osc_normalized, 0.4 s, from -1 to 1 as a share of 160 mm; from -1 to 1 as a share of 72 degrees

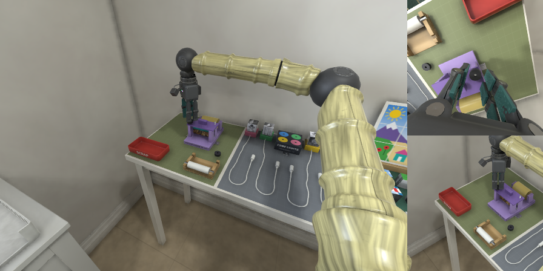R 796 -283 130, 0 0 -100, 100 0 0, 35. Base. Head -25 34. Camera 130 -39 498, 75 -35 -56, -42 -91 0

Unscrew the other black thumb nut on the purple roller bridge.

[-0.002, 0.001, 0.000, 0.002, 0.000, -0.621, 0.38, 0.000, 0.000, 0.000, 0.000, 0.000]
